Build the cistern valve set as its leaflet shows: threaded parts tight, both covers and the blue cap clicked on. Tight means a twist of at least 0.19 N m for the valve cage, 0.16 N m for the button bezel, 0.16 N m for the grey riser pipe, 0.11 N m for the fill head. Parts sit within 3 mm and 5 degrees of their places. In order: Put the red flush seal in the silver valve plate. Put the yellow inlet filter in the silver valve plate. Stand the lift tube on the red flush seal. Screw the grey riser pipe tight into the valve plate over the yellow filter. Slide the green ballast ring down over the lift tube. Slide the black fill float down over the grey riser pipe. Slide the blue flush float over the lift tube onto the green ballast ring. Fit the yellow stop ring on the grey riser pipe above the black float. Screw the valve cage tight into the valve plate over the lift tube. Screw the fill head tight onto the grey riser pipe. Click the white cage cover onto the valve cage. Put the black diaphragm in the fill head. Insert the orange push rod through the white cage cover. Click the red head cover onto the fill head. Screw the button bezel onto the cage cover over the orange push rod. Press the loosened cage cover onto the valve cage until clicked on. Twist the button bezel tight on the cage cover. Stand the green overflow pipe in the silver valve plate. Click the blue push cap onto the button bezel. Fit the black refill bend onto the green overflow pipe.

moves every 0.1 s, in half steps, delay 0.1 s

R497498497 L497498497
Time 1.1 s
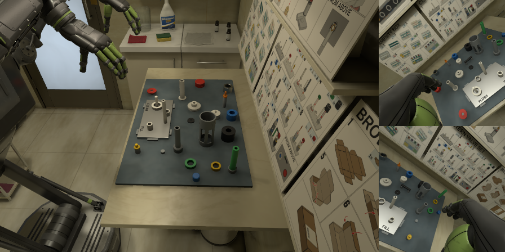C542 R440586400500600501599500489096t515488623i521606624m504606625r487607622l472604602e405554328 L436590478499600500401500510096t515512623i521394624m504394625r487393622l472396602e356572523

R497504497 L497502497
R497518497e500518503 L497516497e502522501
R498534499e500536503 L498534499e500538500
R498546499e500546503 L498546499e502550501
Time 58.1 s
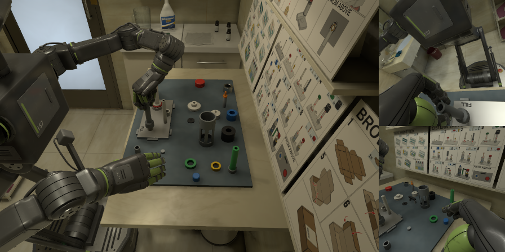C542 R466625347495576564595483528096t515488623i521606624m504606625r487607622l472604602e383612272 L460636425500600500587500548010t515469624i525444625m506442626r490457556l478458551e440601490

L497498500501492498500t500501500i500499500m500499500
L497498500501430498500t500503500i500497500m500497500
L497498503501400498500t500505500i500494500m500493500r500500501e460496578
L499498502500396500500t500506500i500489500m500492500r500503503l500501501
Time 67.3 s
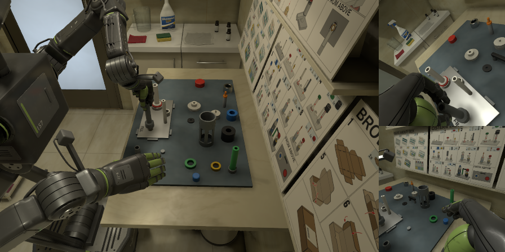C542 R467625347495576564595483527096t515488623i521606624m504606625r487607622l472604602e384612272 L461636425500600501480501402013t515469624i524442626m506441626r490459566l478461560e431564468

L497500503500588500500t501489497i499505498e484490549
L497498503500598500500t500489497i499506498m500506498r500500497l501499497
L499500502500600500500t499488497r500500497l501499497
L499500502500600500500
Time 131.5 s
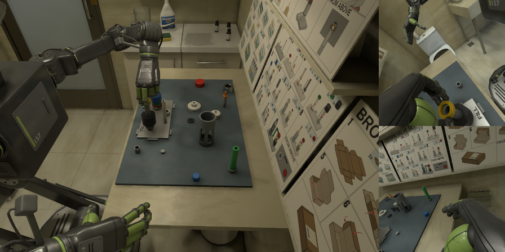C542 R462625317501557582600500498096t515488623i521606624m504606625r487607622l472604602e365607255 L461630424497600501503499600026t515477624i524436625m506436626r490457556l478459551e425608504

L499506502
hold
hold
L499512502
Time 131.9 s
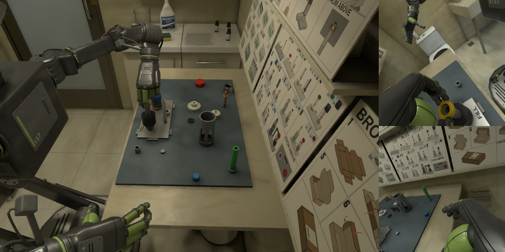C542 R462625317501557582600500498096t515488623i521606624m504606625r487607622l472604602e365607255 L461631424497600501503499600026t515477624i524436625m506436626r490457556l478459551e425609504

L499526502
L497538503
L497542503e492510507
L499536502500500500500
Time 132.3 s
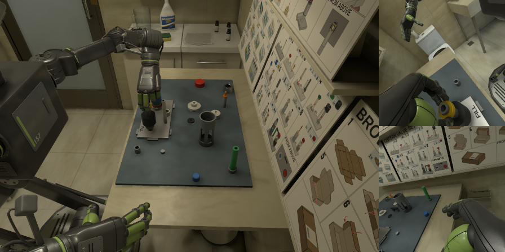C542 R462625317501557582600500498096t515488623i521606624m504606625r487607622l472604602e365607255 L461638424497600501503499600026t515477624i524436625m506436626r490457556l478459551e423611505

L499522502
L497510500
hold
L499500502
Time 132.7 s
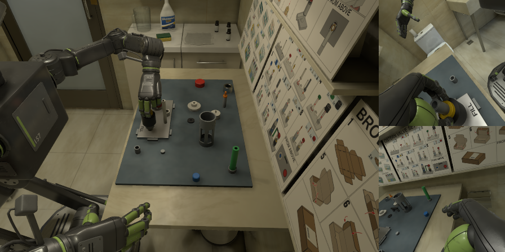C542 R462625317501557582600500498096t515488623i521606624m504606625r487607622l472604602e365607255 L461643424497600502503499600026t515477624i524436625m506436626r490457556l478459551e423612506

hold
L499498502
hold
Lt500495499i499502499m500502499
L499498502500498500500t500501500i500501500m500501500
Lt500502500i500498500m500498500
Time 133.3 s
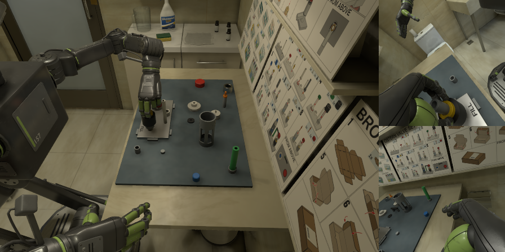C542 R462625317501557582600500498096t515488623i521606624m504606625r487607622l472604602e365607255 L461643424497600502503499600027t515478624i524436625m506436626r490457556l478459551e423612506

L499496502500500500500t500504500i500496500m500496500
L499486502500502500500t500509500i500486500m500486500r500501502l500501501
L499472502t500521500i500475500m500476500r500503503l500501504
L499452502500498500500i500476500m500476500r500502506l500501503
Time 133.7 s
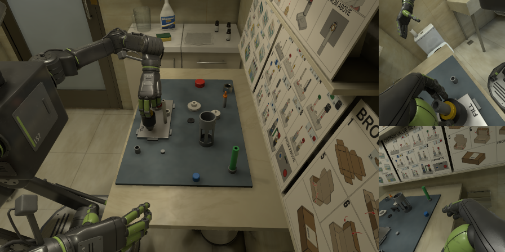C542 R462625317501557582600500498096t515488623i521606624m504606625r487607622l472604602e365607255 L461640424497600502503499600050t515488625i524423626m506422626r490459558l478459552e423611506

L500430500500492500500t500512499r500501504l501501506
L517428495500480500500t500503499m500494499r500500503l501501504
L547448489501462498500r500500502l501501504
L572472484501450498500t500500501r500500502e518470481
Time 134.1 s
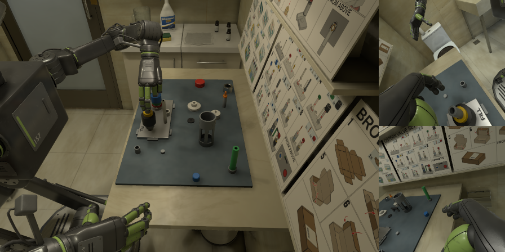C542 R462625317502557582600500498096t515488623i521606624m504606625r487607622l472604602e365607255 L466627423497600502487498599077t515499624i524407626m506407625r490460562l479461558e426606503

L588490481500444497500r500500502
L596500480500442497500r500500502l500500501
L597504478500442497500r500500502
L597506478500442497500
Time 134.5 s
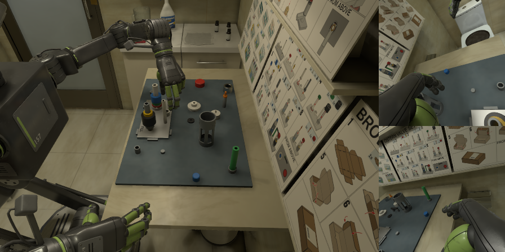C542 R462625317501557582600500498096t515488623i521606624m504606625r487607622l472604602e365608255 L486626418497600501447498585077t515499625i524407626m506407625r490460565l479461559e432601496

L596506477501442496500
L592504479501446496500
L582504481501450496500e533480447
L568508486503458497500e527482450
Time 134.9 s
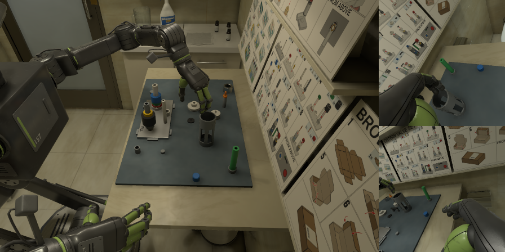C542 R462625317501557582600500498096t515488623i521606624m504606625r487607622l472604602e365607255 L506627413498600501418498557077t515499625i524407626m506407625r490460566l479461559e440598484

L553512489503466497500e521490458
L533518494500474497500
L515516497500482497500
L503514503501490498500
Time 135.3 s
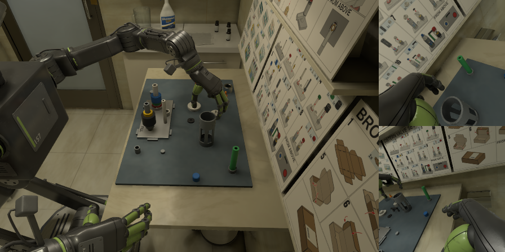C542 R462625317501557582600500498096t515488623i521606624m504606625r487607622l472604602e365607255 L514630411500600501408499539077t515499625i524407626m506407625r490460566l479461559e443597478

L497506503500496500500
hold
L499498502
hold
Le497488500
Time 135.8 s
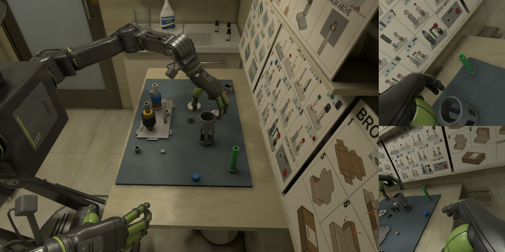C542 R462625317501557582600500498096t515488623i521606624m504606625r487607622l472604602e365607255 L515631411499600501407499537077t515499625i524407626m506407625r490460566l479461559e443597478

Le493468499
Le490458500
Le490456497
Le488452493
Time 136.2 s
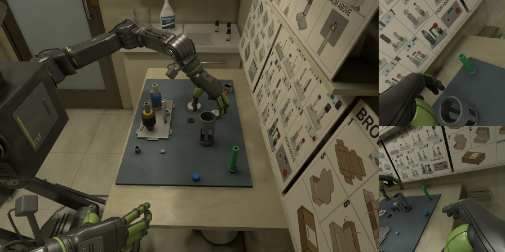C542 R462625317501557582600500498096t515488623i521606624m504606625r487607622l472604602e365607255 L515631411499600501407499537077t515499625i524407626m506407625r490460566l479461559e442589478

Le488454490
Le489458488
Le490460487
hold
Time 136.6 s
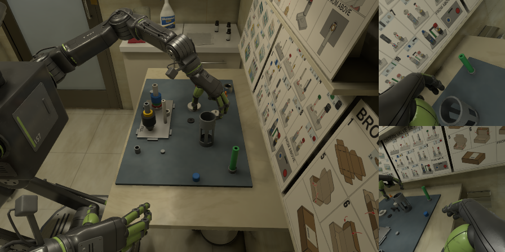C542 R462625317501557582600500498096t515488623i521606624m504606625r487607622l472604602e365607255 L515632411499600501407499537077t515499625i524407626m506407625r490460566l479461559e439579476

hold
hold
hold
L497508500t500498499i500504500m500505500
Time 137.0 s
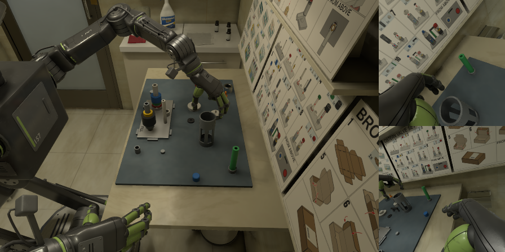C542 R462625317501557582600500498096t515488623i521606624m504606625r487607622l472604602e365607255 L515632411499600501407499537077t515499625i524407626m506407625r490460566l479461559e439579475

L497520500
L497530500t500497500i500504500m500505500
L497534500t500495500i500504500m500505500e503508500
L497530503t500494500i500505500m500505500e501502498
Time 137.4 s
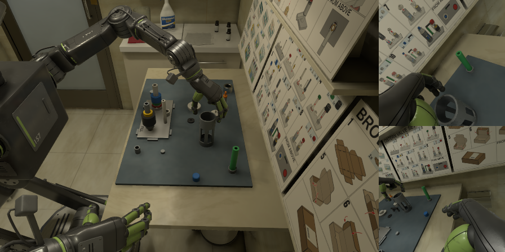C542 R462625317501557582600500498096t515488623i521606624m504606625r487607622l472604602e365607255 L514638410499600501407499537068t515496624i524412626m506413625r490460566l479461559e440581475

L497518503m500505500e502506501
L499506502t500495500i500505500m500505500e500502500
L499502502t500495500i500505500m500505500e500502500
Lt500495500i500505500m500505500
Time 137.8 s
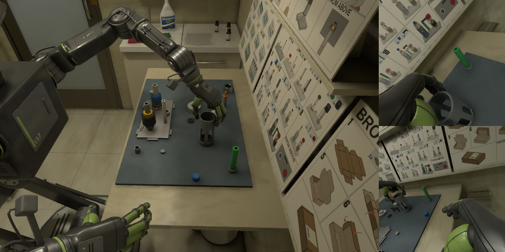C542 R462625317501557582600500498096t515488623i521606624m504606625r487607622l472604602e365607255 L514641410500600501407499538056t515489624i524418626m506419625r490460566l479461559e440581475

Lt500496500i500505500m500505500
Lt500501500i500505500m500499500
Lt500499500i500501500m500501500
Lt500491499i499502499m500503499r500500499l500500499
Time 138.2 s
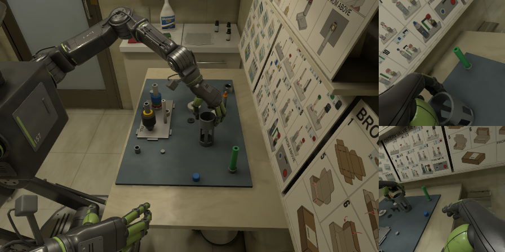C542 R462625317501557582600500498096t515488623i521606624m504606625r487607622l472604602e365607255 L514641410500600501407499537054t515490624i524422626m506420625r490460566l479461559e440581475

Lt501483498i499505499m500507498r500500497l501500497
Lt501481498i499508499m500509498
Lr500500497
L496494502t501482498i499510499m500510498r500500497l501500497
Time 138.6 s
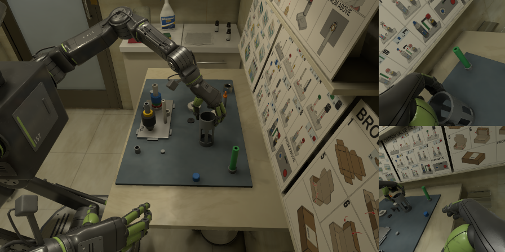C542 R462625317501557582600500498096t515488623i521606624m504606625r487607622l472604602e365607255 L514641410499600501407499537050t515486624i524421625m506421625r490460563l479461557e440581475

L496482502498496499500
L496468505498488499500r500500497
L486450514500478500500r500500497l500500498
L474436523500470500500
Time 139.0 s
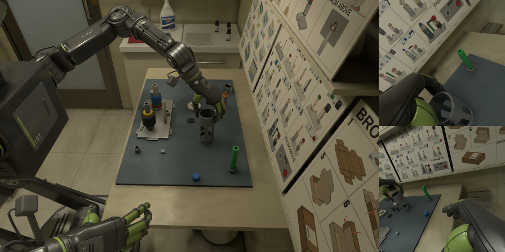C542 R462625317501557582600500498096t515488623i521606624m504606625r487607622l472604602e365607255 L513635412500600501404499529050t515487624i524422625m506422625r491460559l480461554e438578476

L459430539500462500500
L449430551500456500500r499499499l500499499e452444521
L445430556500454500500e449444518
L444432557502454501500e449450515
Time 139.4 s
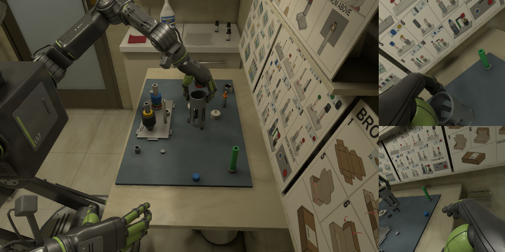C542 R462625317501557582600500498096t515488623i521606624m504606625r487607622l472604602e365607255 L505622420501600501400501502050t515487624i524422625m506422625r490460558l479460553e431569479

L441436558502454501500r500499499l500499499
L440438559502454501500
L436446564502454501500
L432460568502454501500r500499499l500499499
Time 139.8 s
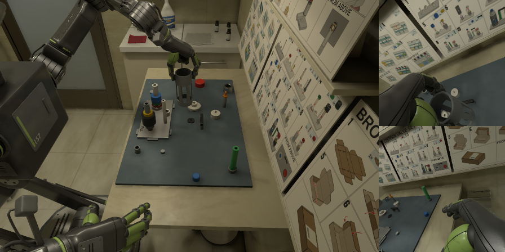C542 R462625317501557582600500498096t515488623i521606624m504606625r487607622l472604602e365607255 L491607434501600501407501463050t515487624i524422625m506422625r490459557l478459552e417559485

L427474572500454503500e458496536
L425484573500452503500e461504538
L427494575502452501500r499498499e458504536
L429502572502454501500e458504533
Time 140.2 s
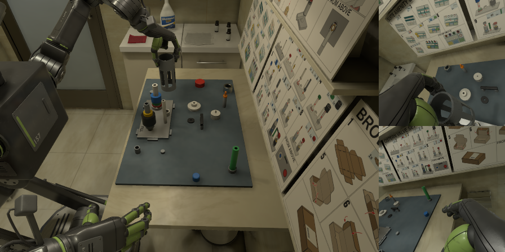C542 R462625317501557582600500498096t515488623i521606624m504606625r487607622l472604602e365607255 L475603450501600501426502433050t515487624i524422625m506422625r490458556l478458551e407558493

L436514564500456503500e465506531
L446530554500460503500e476510524
L469552532500476503500
L488568511500490503500
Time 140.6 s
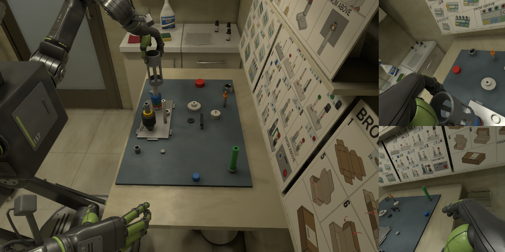C542 R462625317501557582600500498096t515488623i521606624m504606625r487607622l472604602e365607255 L464607460501600501446502416050t515487624i524422625m506422625r489457555l478458551e402560498

L499560502
L500540500502500501500
L499518502
hold
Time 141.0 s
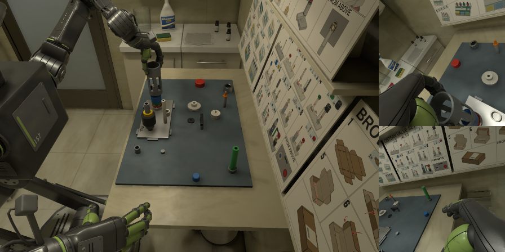C542 R462625317501557582600500498096t515488623i521606624m504606625r487607622l472604602e365607255 L464619461500600502448502415050t515487624i524422625m506422625r489457555l478458551e404564500

hold
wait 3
L502500501
hold
hold
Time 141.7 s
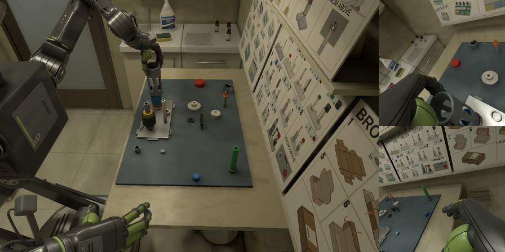C542 R462625317501557582600500498096t515488623i521606624m504606625r487607622l472604602e365607255 L464619461500600502447502415050t515487624i524422625m506422625r489457555l478458551e405564500

hold
L498506499
L498516499
L499526502497500500500
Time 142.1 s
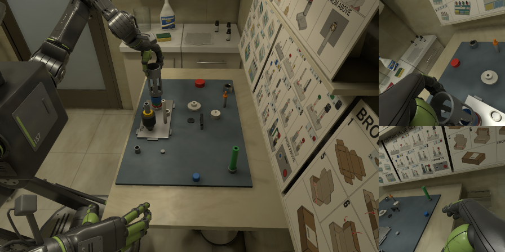C542 R462625317502557582600500498096t515488623i521606624m504606625r487607622l472604602e365607255 L464621460500600502447502415050t515487624i524422625m506422625r489457555l478458551e405564500

L499534502e503508505
L499542502
L499542502497500500500e515522510
L499534502e514528514
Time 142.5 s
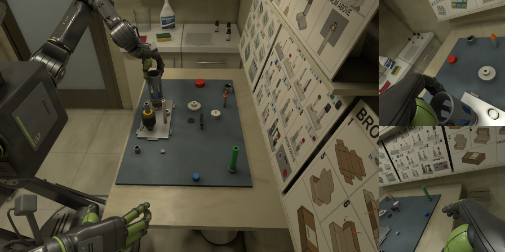C542 R462625317502557582600500498096t515488623i521606624m504606625r487607622l472604602e365607255 L464629460500600500447500415050t515487624i524422625m506422625r489457555l478458551e408567501

L499522502e511522509
L499510502
hold
hold
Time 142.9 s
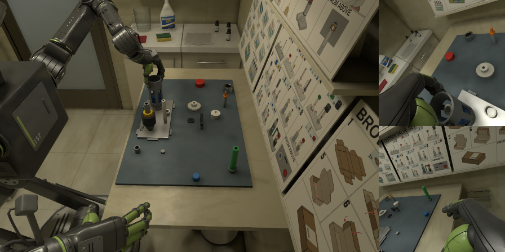C542 R462625317501557582600500498096t515488623i521606624m504606625r487607622l472604602e365607255 L464633460500600500447500415050t515487624i524422625m506422625r489457555l478458551e409570502

L499502502
L499504502498500499500
L499508502
L499510502
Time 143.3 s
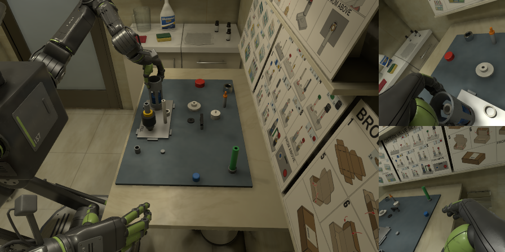C542 R462625317501557582600500498096t515488623i521606624m504606625r487607622l472604602e365607255 L464634460500600499447499415050t515487624i524422625m506422625r489457555l478458551e409571502

L499508502
hold
hold
hold
L499502502
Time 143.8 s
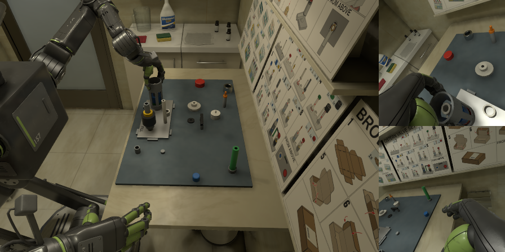C542 R462625317501557582600500498096t515488623i521606624m504606625r487607622l472604602e365607255 L464635460500600499447499415050t515487624i524422625m506422625r489457555l478458551e409571503

L500506500
hold
hold
L499502502500542500500t500483497i500508499m500508498e475534534
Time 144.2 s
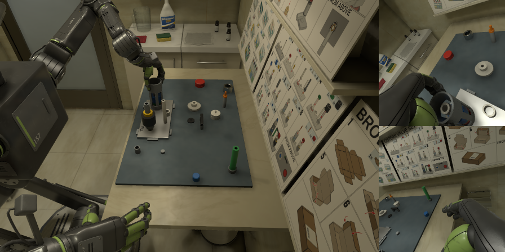C542 R462625317501557582600500498096t515488623i521606624m504606625r487607622l472604602e365607255 L464636460500600499447500415050t515487624i524422625m506422625r489457555l478458551e410572503

L500502503500584500500t500484498m500508499e448574568
L499502504500600500500t500485498i500507499m500507499e435596574
L500502503500602500500t500486498
L500502503500602500500
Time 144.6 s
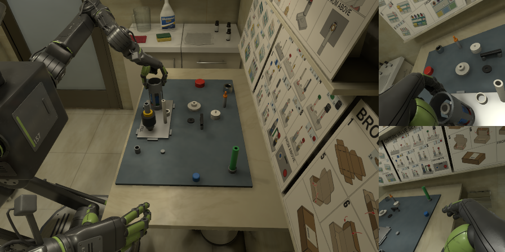C542 R462625317502557582600500498096t515488623i521606624m504606625r487607622l472604602e365607255 L464636460498600500406499467050t515487624i524422625m506422625r489457555l478458551e397589516

L499502502500600500500t500487499i499506500
L499502502500598500500
L499502502499594502500
L499502502497592500500t500488499
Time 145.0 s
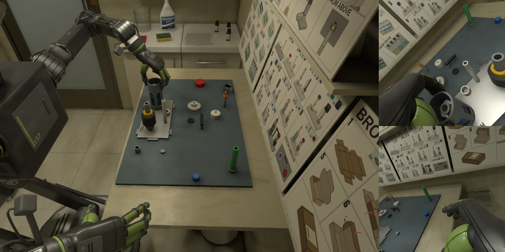C542 R462625317502557582600500498096t515488623i521606624m504606625r487607622l472604602e365607255 L464636460497600502408497538050t515487624i524421626m506421625r489457555l478458551e389600521

L500502503497592500500m500507499
L499502502500596500500
L499502502500600500500
L499502502499602502500
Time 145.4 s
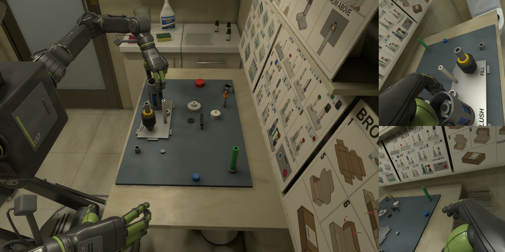C542 R462625317502557582600500498096t515488623i521606624m504606625r487607622l472604602e365607255 L464636460498600503456497590050t515486624i524421626m506421626r489457555l478458551e393599520

L499502502500602503500e568472473
L499502502502602501500
L499502502500602500500
L499502502499602502500e575480455
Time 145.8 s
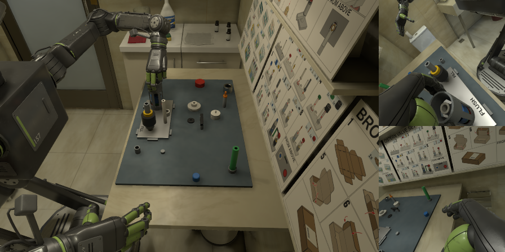C542 R462625317502557582600500498096t515488623i521606624m504606625r487607622l472604602e365607255 L464636460500600503530497595050t515486624i524421626m506421626r489457555l478458551e409594513

L499502502500602503500
L499502502502576501500
L499502502502534501500
hold
